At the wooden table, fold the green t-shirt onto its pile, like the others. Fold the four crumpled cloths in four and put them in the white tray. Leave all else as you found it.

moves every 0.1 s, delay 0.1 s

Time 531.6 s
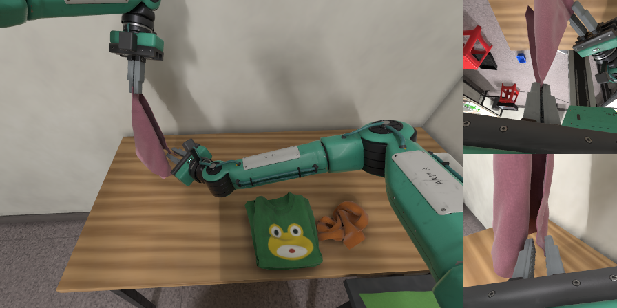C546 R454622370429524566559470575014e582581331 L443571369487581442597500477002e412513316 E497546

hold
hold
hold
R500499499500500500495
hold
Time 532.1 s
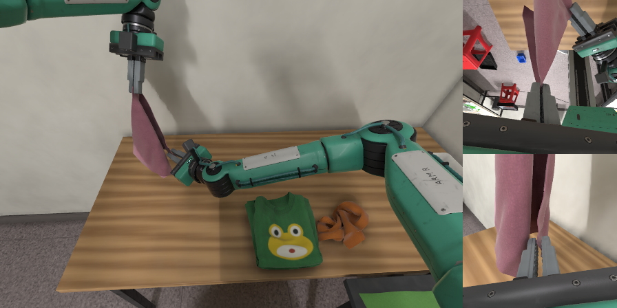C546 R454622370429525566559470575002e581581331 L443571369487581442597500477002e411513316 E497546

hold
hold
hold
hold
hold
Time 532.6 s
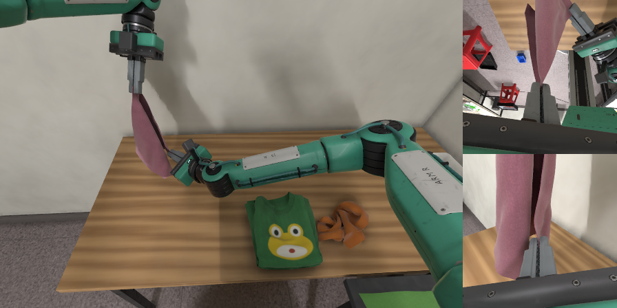C546 R454622370429525566559470575002e581581331 L443571369487581442597500477002e411513316 E497546

hold
hold
hold
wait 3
R502499498496498499500 L500499498503504499500
R505498497492497498500 L500499497505508498500e492502499
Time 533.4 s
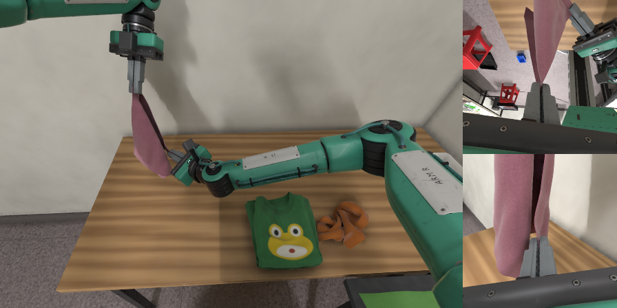C546 R454622370429525566559470575002e582580331 L443571369487581443597500477002e411513316 E497546

R508496497490497497500 L499499495505510498500
R511495496490498496500e506468504 L499501494505510497500
R513494495489497496500e508465503 L499502493505511497500
R515493494489497496500e511466501 L499502492505511497500
R517492493490497497500e510465500 L499502491505511498500e496498498
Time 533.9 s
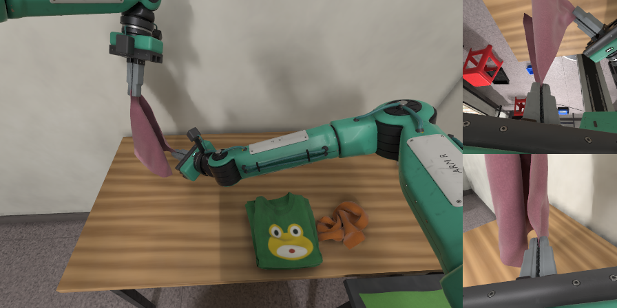C546 R459621368428540556554482582002e586565332 L442572367481587454591498459002e405510312 E497546

R518492493490497497500e510462498 L498502491505510498500e489496493
R518492492489497496500e509461497 L498502490506510497500
R517491492489497496500e506459496 L498502489506511497500
R516493491490497496500 L498504488505511498500
R515492491490497496500 L499503489505511498500
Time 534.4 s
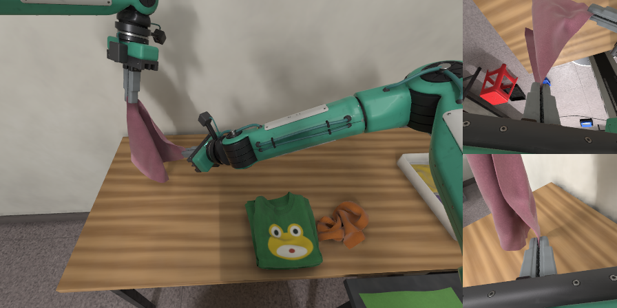C546 R468617364428554543548495587002e591545330 L441574362477591466581499442002e397507307 E497546

R514493490492495494500 L499504489504511497500
R513493490495493491500 L499504488503511495500
R512494488497492489500 L498505486503511495500
R512493487497492489500 L498506485504511495500
R513493485497492490500 L499506484504511495500e484501490
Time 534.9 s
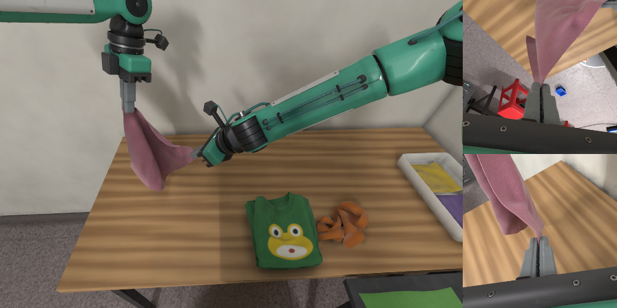C546 R475614359432567529538498592002e582517324 L440576356478595478568498427002e388508301 E497546

R513493484497492490500 L499507484503510496500e485501490
R511495486497494491500 L500506486502509497500
R508495489498495493500 L500505488502507497500
R506496490498496495500e481482488 L500504490502506497500
R507496489498495495500e491489492 L500504489502506497500
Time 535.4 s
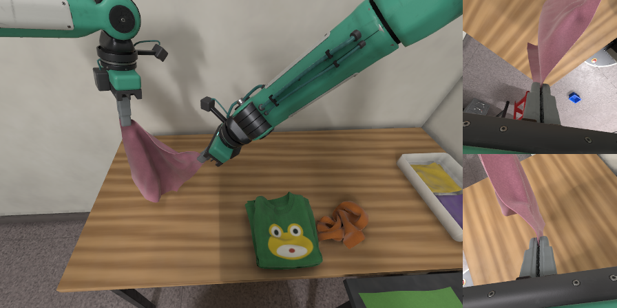C546 R480611353440578519527498596002e566497315 L440580350482597486555498417002e381509297 E497546

R509495485498494493500e493488491 L501505486502508497500
R511493482497493491500e491485488 L500507482503510496500
R510492480497492489500e489485487 L500507479504511496500
R509491479497492489500e488485486 L499507479503511495500
R508491479496493489500e486485485 L500508479500510495500
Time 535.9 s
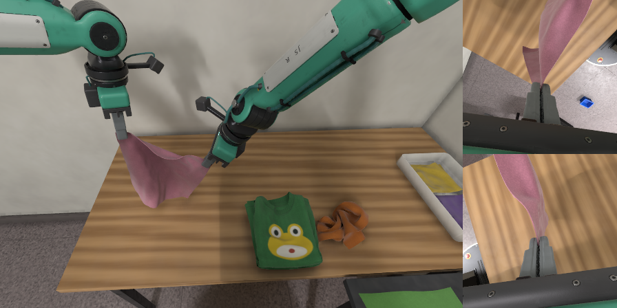C546 R484608345451587508515499599002e562488308 L439584342486599494541500409002e372511291 E497546

R508490478496494490500 L499508478498508495500
R507488477496495489500 L500508476497508496500
R507487475496495489500 L500508475497508496500
R507487473495494489500 L500508473497508496500e488509491
R507487473495494489500 L500508473497508495500e487508489
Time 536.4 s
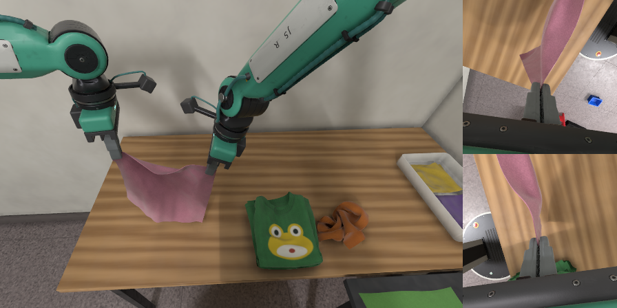C546 R488603333469595498506504600002e552479296 L438589330494599492526494404002e364517285 E497546

R507488473495494489500 L501508474497508495500
R506490474496495490500e490493488 L500507474497508496500
R505493475496495490500e495498494 L500506475497508496500
R505495476496495490500e497501499 L502505476497507496500
R504498476495496493500e501502503 L502505477496504497500
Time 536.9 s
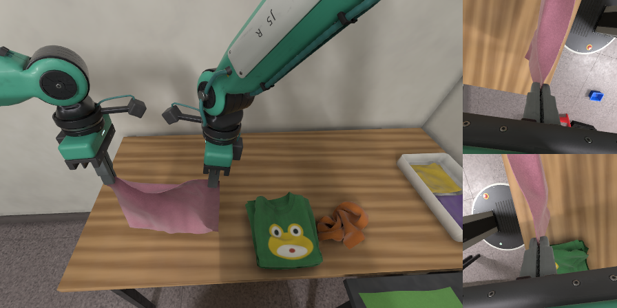C546 R490598320488599488498512599002e547475290 L438593317500599487511487401002e358522280 E497546

R504499476495498495500e504502505 L502505476496502499500
R505500475496499497500e503501502 L502505475496501500500
R504499475496499497500 L502504474496501500500
R504499474496499497500 L502504474496501499500
R503499475496499497500 L501504475496502499500
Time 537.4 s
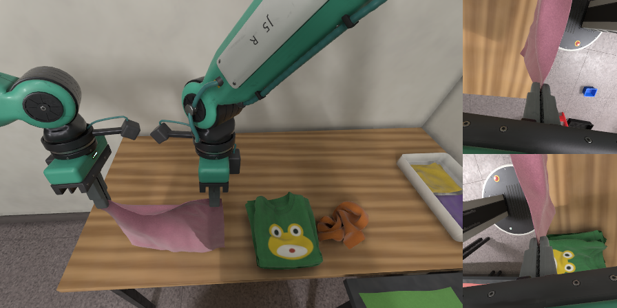C546 R492598307497598480496520598002e547474289 L438596305501598480507480402002e354524276 E497546

R503500477496500497500 L501503477495502500500
R504500479496500497500 L502503479495501500500e498501498
R504500482496499497500 L503503482496501500500
R503500485496499497500 L502502485496501500500
R502500489496499497500 L501501488496501499500
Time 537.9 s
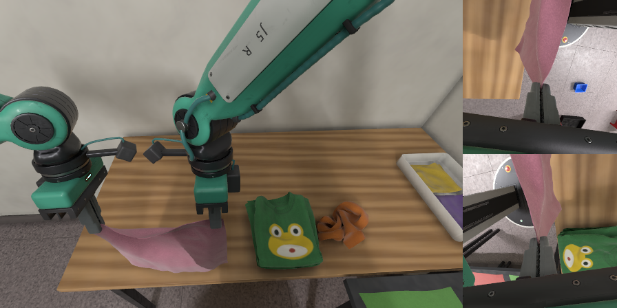C546 R493598297503596473496527596002e545474287 L438598294501596473504473404002e353526275 E497546

R501499493496499497500 L501500492496501499500
R501499496
hold
hold
hold
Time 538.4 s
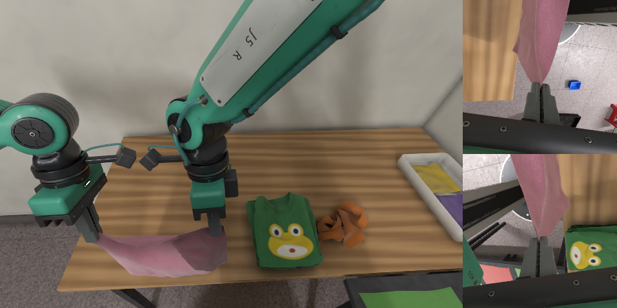C546 R493598294507595469496531595002e545474288 L438598292502595469503469405002e353526275 E497546

hold
hold
R501500499
R502500499
hold
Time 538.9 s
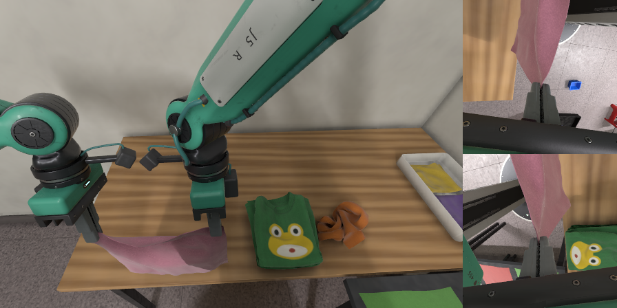C546 R493598294506595469496531595002e545474288 L438598292502595469503469405002e353526275 E497546

hold
hold
hold
hold
hold
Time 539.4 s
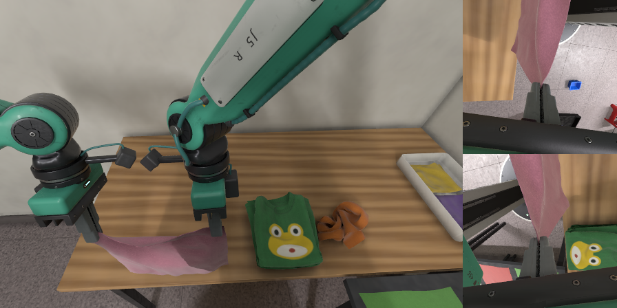C546 R493598294506595469496531595002e545474288 L438598292502595469503469405002e353526275 E497546

hold
hold
hold
hold
hold
